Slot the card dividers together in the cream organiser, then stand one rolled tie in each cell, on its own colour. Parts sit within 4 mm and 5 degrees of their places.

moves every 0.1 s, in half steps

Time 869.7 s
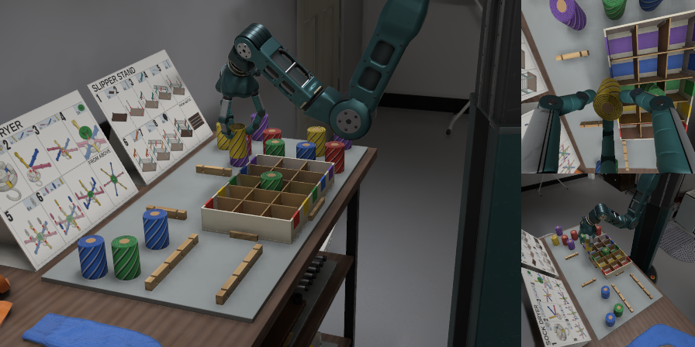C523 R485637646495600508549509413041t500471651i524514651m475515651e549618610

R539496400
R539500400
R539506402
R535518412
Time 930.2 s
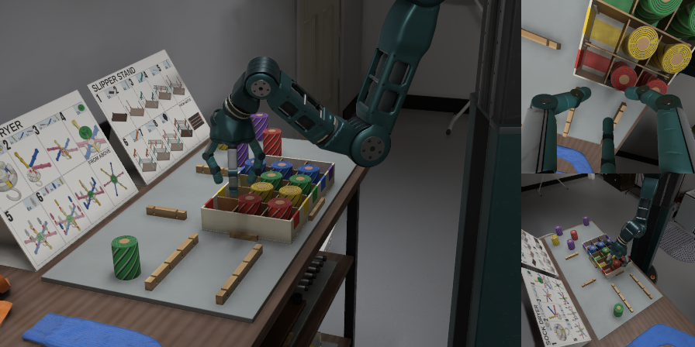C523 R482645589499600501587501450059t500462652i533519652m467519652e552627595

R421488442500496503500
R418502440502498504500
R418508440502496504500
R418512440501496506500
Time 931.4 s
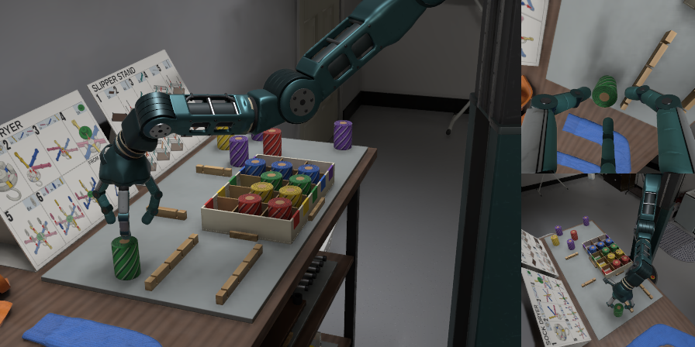C523 R433651554494600504590507457059t500462652i533519652m467519652e513595572

R485504489
R495500496
hold
hold
R500516500
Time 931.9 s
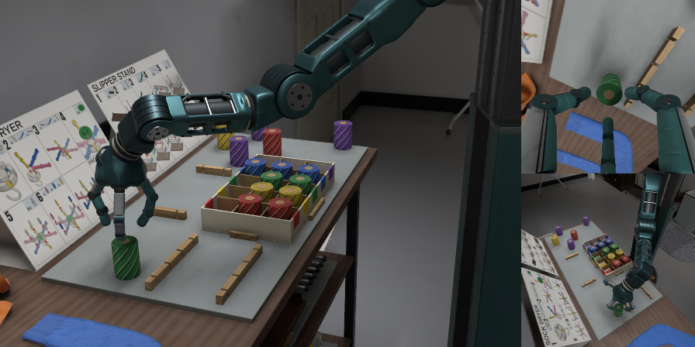C523 R432651553492600503590508457059t500462652i533519652m467519652e512592571

R500530500
R500536500
R499536502t500501500i498499500m502499500
R500530500t500507500i493496500m507496500
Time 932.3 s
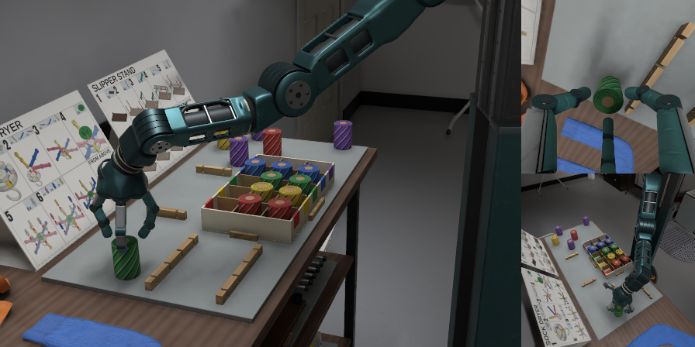C523 R432658553492600503590508457059t500462652i532519652m468519652e511591571

R500520500t500502501i499500500m501499500
R500510500t500503500i495497499m505497499
Rt500501500i499499500m502499500
Rt500505500i497498500m504498500
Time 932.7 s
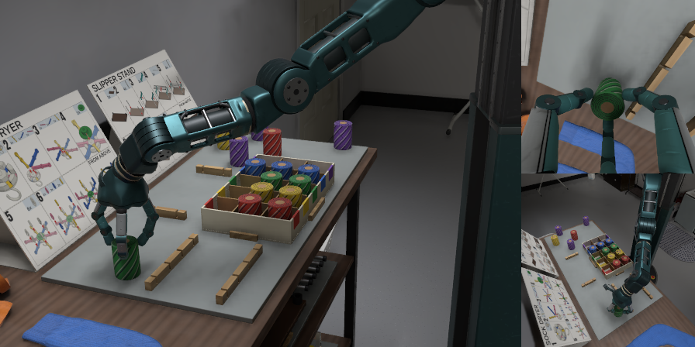C523 R432661553492600503590508457049t500466652i528516652m472516652e510590570

R500496500i501501501m499501501
R500480503t500501500i499500500m501499500
R504460505t500503499i493496498m507496498
R510440517500502500500t500507497i487493495m513492495
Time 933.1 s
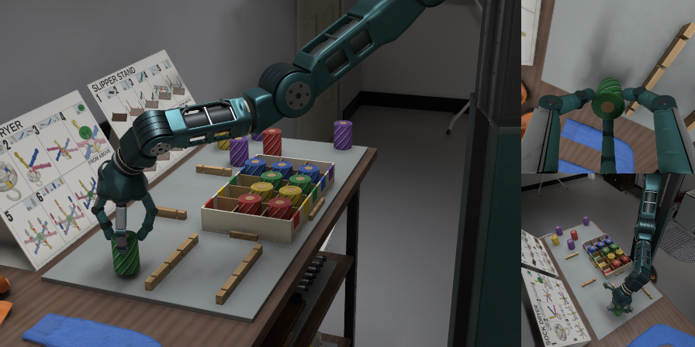C523 R432657553492600503590508457048t500468652i528516652m472516653e512592571

R520430530t500510496i486492494m515492494
R535436550501504498500i487493495
R548450570501506498500
R557470581500508500500
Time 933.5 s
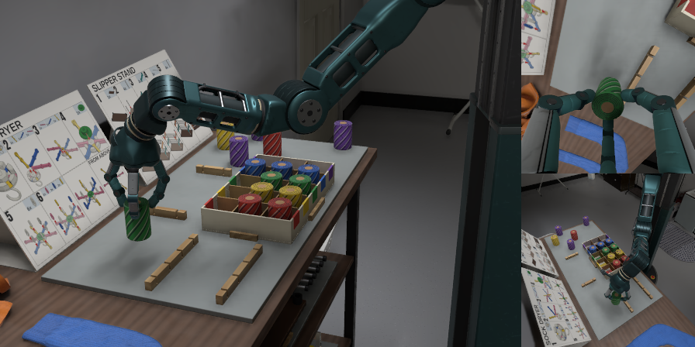C523 R439643564492600504588509454044t500470651i526515651m474515652e519603577

R561488587500508500500
R561498589501508498500
R559502588501508498500
R561504589501510498500
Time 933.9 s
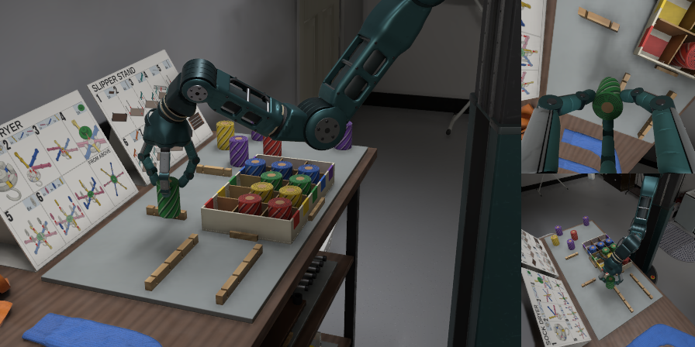C523 R452642582492600504586509449043t500470651i525514651m474515652e529615587

R559504588501510498500
R559504588500508500500t500507498i490495497
R561504589500508500500
R562504588501508498500
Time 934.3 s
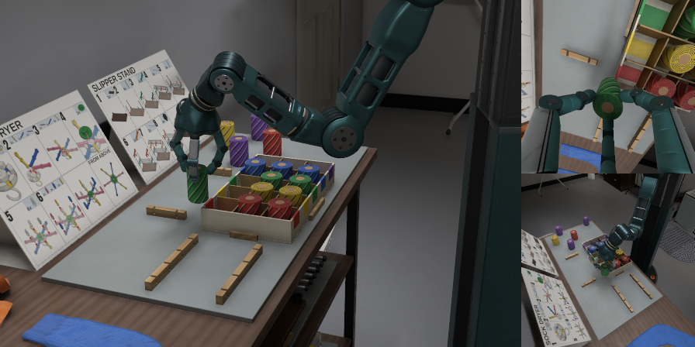C523 R466643602492600504582509443042t500470651i524514651m474515652e540623596

R561504587501508498500
R559504585501508498500
R559502585501508498500
R557502581501508498500
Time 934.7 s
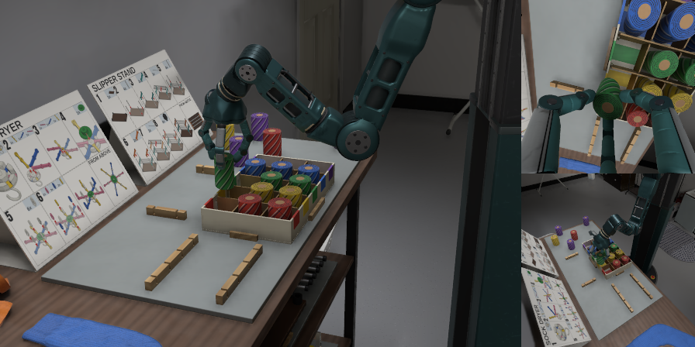C523 R479644621493600505579508439041t500470651i524514651m475515652e550627603

R552502575500508500500
R539502558
R526502539503504500500i491496496
R513502519
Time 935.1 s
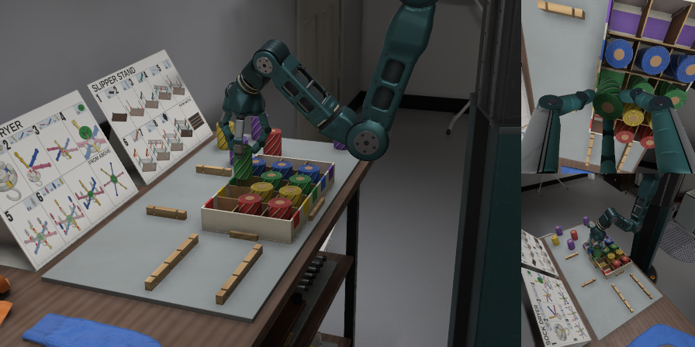C523 R488644634493600505576509435041t500470651i524514651m475514652e556628606

hold
hold
R501520498
R501542498t500505499i494498498m508495497
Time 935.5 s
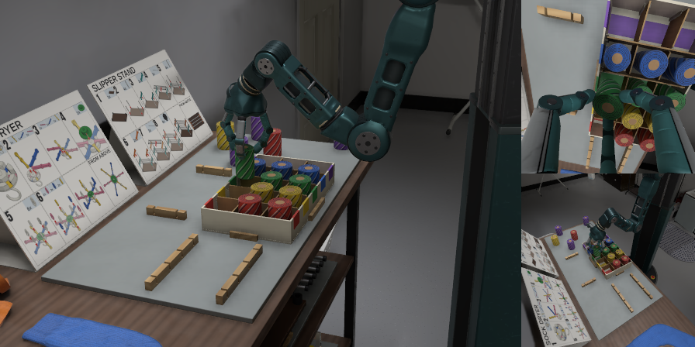C523 R489646634494600506576509435040t500470651i524514651m476514651e558629606

R501558498t500504499i496499499m505496498
R501560498t500503499i497499499m504497498
R500548500t500502499i498500499m503497499
R500530500499500502500i498500499m502498499
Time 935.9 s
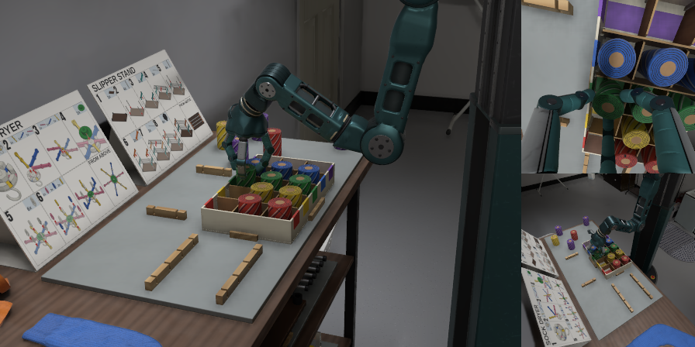C523 R489658634494600506576509435042t500469652i525515651m476514651e564630605

R500514500t500501500i499500500m501499500
R500504500t500500501m499500500
Rt500499500i501500500
Rt500498500m499501500
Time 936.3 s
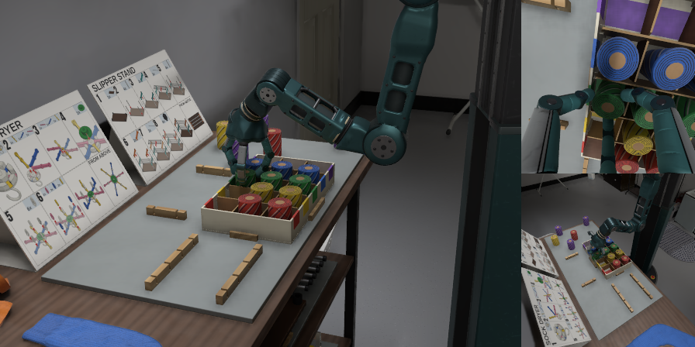C523 R489660634493600505576509435046t500467652i527515652m474515652e565630604

Rt500497500i502501500m498501500
Rt500495500i505503500m495503500
Ri505503500m494503500
hold
hold
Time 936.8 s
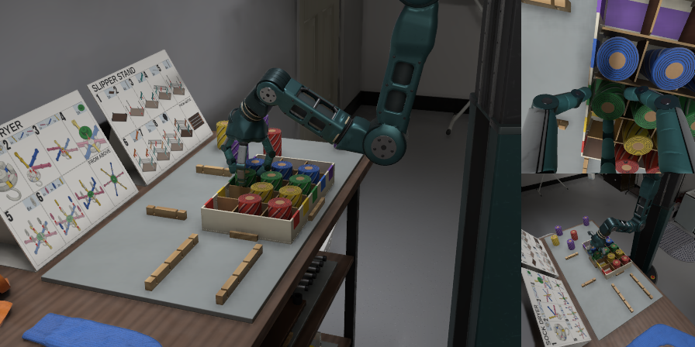C523 R489660634493600505576509435057t500463652i531518652m469518652e565630604

hold
Ri501501501
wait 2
R499480502
R498456509
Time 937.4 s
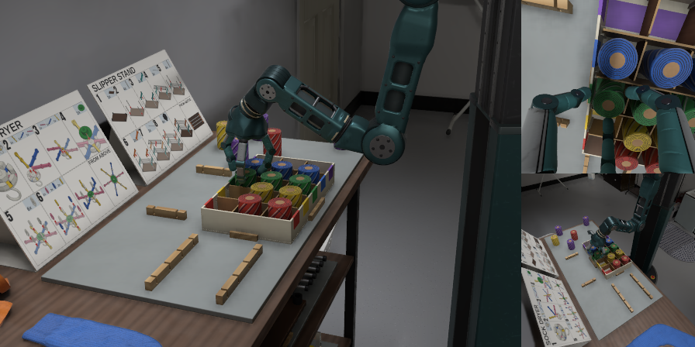C523 R489657634493600506576509435059t500462652i533519653m468519652e564630605

R495438531500502500500
R491432553500506500500
R486446579502510501500
R482470599502510501500
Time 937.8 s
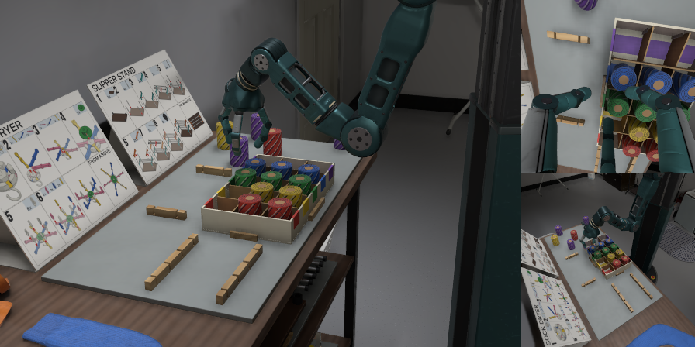C523 R486644648493600506572510431059t500462652i533519653m468519652e554628610

R482490606503512500500
R482502609504512501500
R481508607503512502500
R481510607503512502500
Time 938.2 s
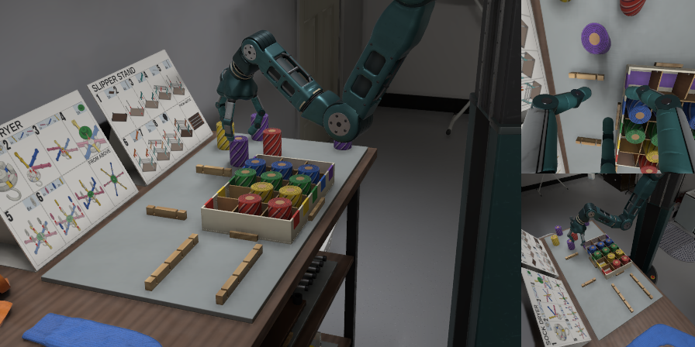C523 R482645672493599508566511425059t500462652i533519653m468519652e546623621

R482510609505512504500
R481512607505512504500
R481512607503512502500
R481510607503512502500
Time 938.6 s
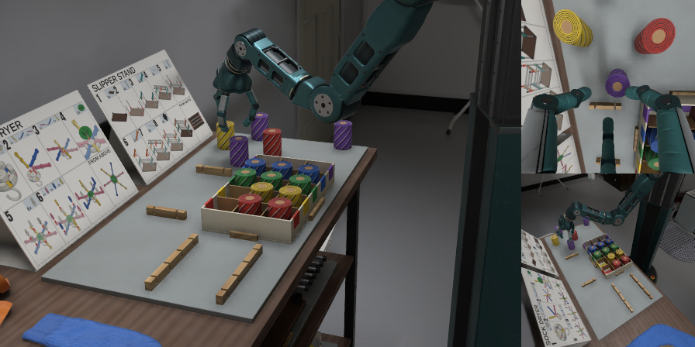C523 R479647696493599510558513420059t500462652i533519653m468519652e540616633

R481510607505512504500
R481510607505510504500
R481510600505510504500
R484510590505510504500
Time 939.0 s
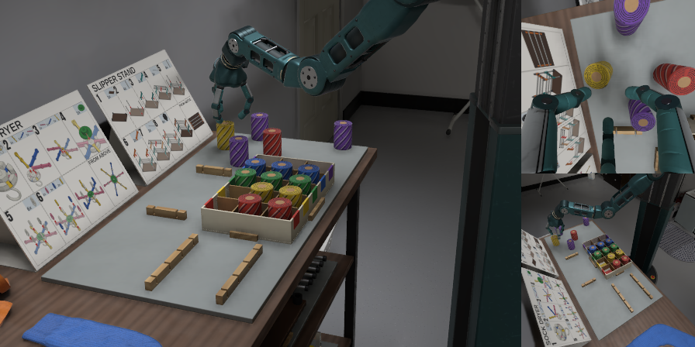C523 R475649718492599513552515416059t500462652i533519653m468519652e534604646

R488508568503508502500
R491504543
R493502520502502501500
R496500505
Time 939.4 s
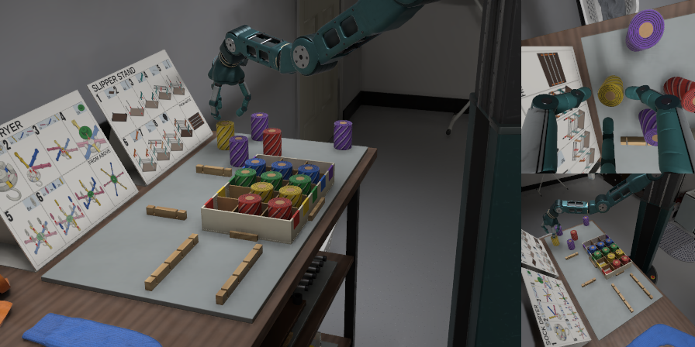C523 R474650727492599514549516414059t500462652i533519653m468519652e531594654

hold
hold
R498516499
R498530499
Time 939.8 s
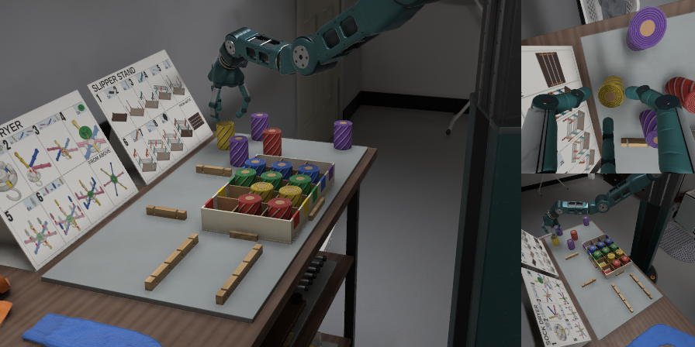C523 R473653727492599514549516414059t500462652i533519653m468519652e530594654

R500538497
R501538498t500502501i497498500m502499501
R500532500t500508501i495497500m506496501
R500520500503500500500t500507500m505497500
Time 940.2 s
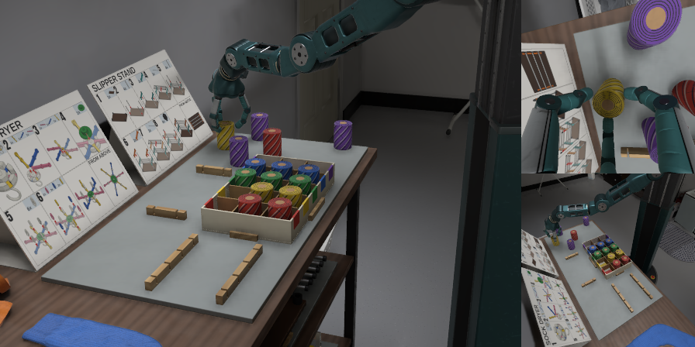C523 R473660727492599514549517414051t500467653i530517653m471517653e530593654

R500510500t500506500i495497500m505497500
Rt500501500i495497500m501499500
Rt500504499i496498499m504498499
R501500498t500508497i492495496m510494496
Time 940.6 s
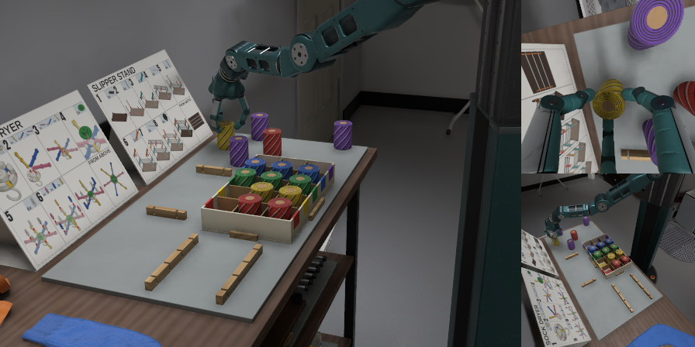C523 R473660727492598515549518414048t500468653i528516653m472516653e530593654

R500484497t500512495i487492494m515491494
R499460494i486492494
R501432478t500511496
R505420456500496500500
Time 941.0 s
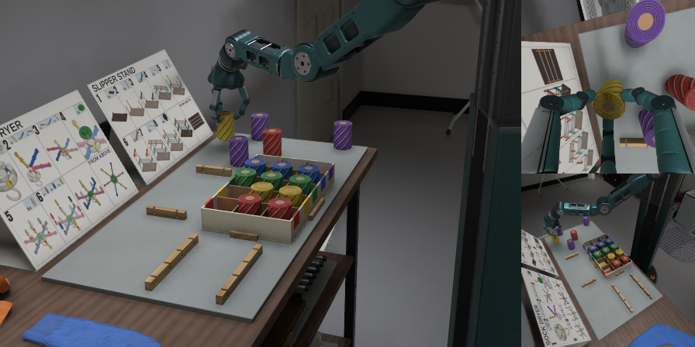C523 R474650723492598515549518415043t500470652i526515652m474515652e531598651

R506428430500492500500i488493496
R508442412498492499500
R509464400498492499500
R508478394498490499500
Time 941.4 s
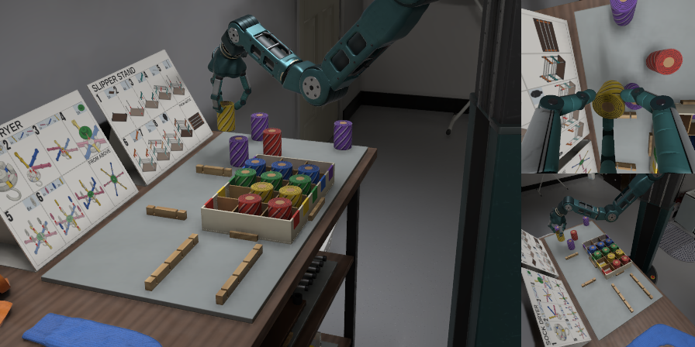C523 R475639704490598515554518418042t500470652i526515652m475514652e535609641

R510488391498490499500
R510490391498490499500
R509494390498490499500i489493496m510493496
R509494390498490499500
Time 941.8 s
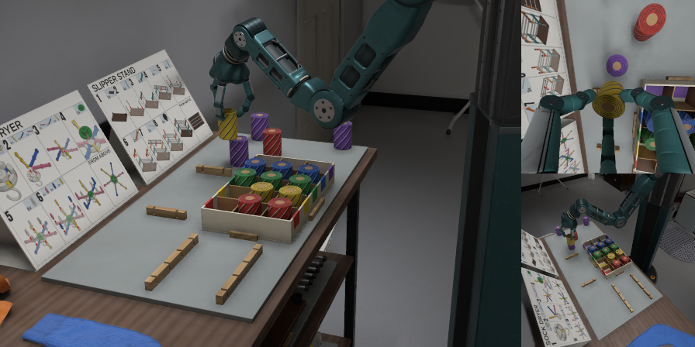C523 R477637683490598514560518422041t500470652i525515652m476514652e540618628

R509494390498490499500
R509492390498490499500
R508492392498490499500t500511497i490493496m509493496
R509494390498488499500i490493496m509493496
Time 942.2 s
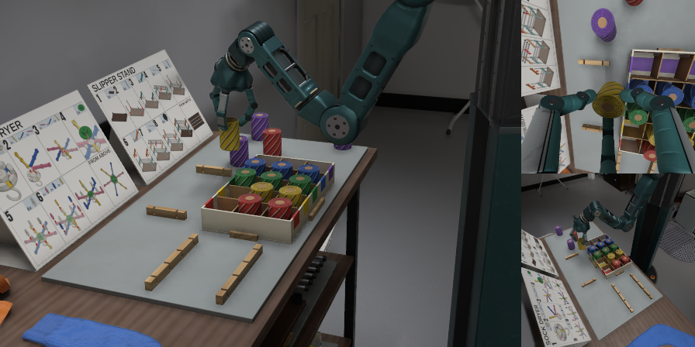C523 R479636659489598513565517426041t500471652i525515652m476514651e544623617

R510494391500488500500i490493496m509493496
R509494393500490500500i490492496m509493496
R508498392498490499500i490492496m509493496
R509508393498490499500i490492496m509493496
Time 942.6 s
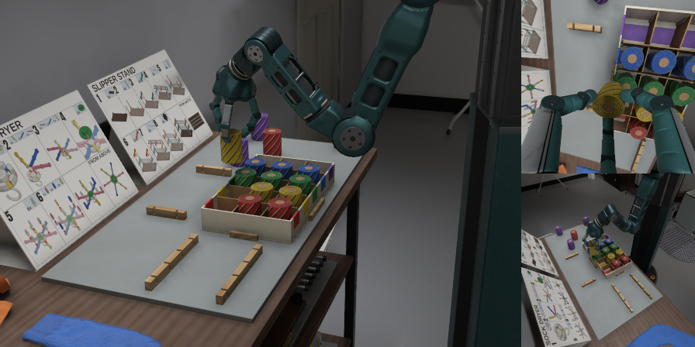C523 R481635633487598513572518433040t500471652i525515652m476514651e548626607

R510524405498492499500i490492496m509493496
R507538423498494499500i490492496m509492496
R504540454497496500500i490492496m509492496
R501536481i490492496m509492496
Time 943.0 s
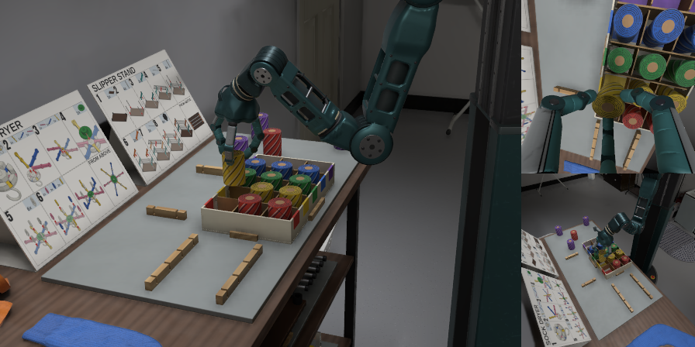C523 R483642619487599511574517436040t500471652i525515652m476514651e555628601

R499520494500498500500i490492496m509492496
Ri490491496m509492496
R500500500i490491496m509492496
Ri490491495m509492496
R500504500t500508497i492492496m507493497
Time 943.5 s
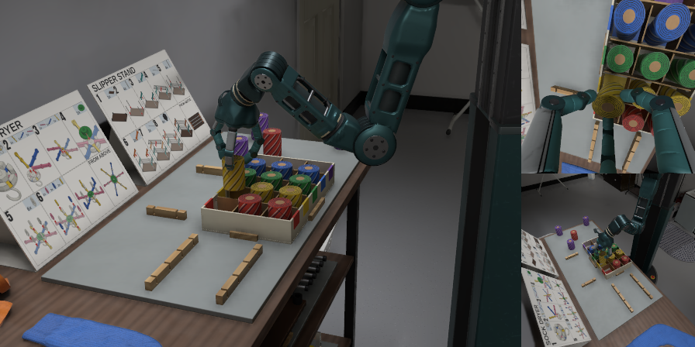C523 R483644618487599512575517436040t500471652i525515652m476514651e557629601

R500520503t500507498i494493498m505495498
R500540503t500505498i496495498m503496498
R502554501i497495499m502497499
R500560500t500504499i498496499m501497500
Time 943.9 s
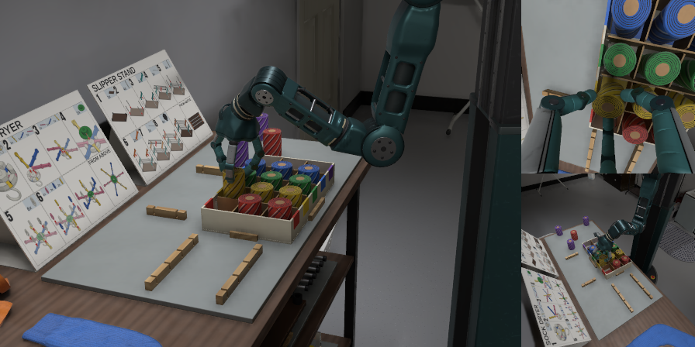C523 R483654619488599511575517436041t500471652i526515652m476514652e561630601

R502548501t500503499i498496499m500497500
R500530500t500502499i499497499m501498499
R500514500t500501500i499499500m501499500
Rt500499500i500500499m500500499
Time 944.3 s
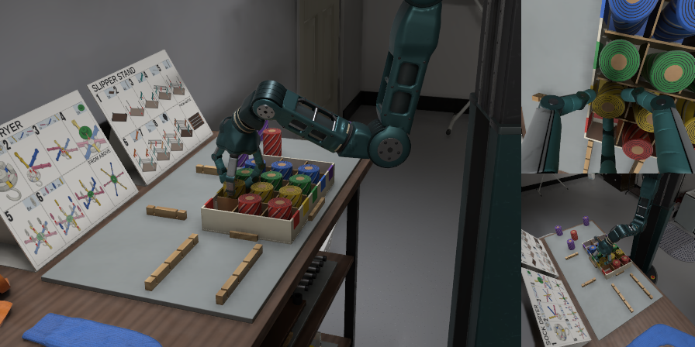C523 R483659619487599512575517436043t500470652i527515652m475515652e565630601

Ri501500500m499500500
Rt500499500i501501500m499501500
Rt500498500i502501500m498501500
Rt500494500i505503500m495503500
Rt500494500i505503500m494503500
hold
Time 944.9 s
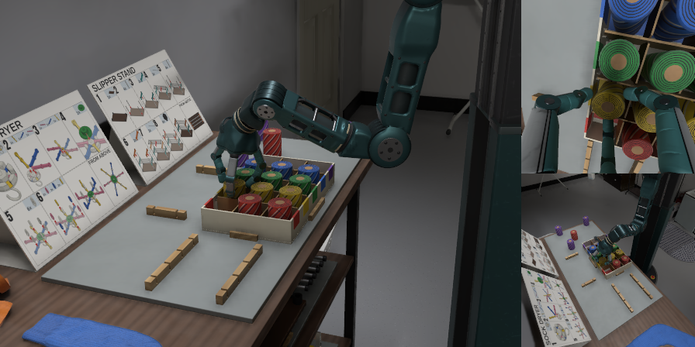C523 R483659619487599511575517436055t500464652i531518652m470517652e565630601

hold
hold
hold
R500482503
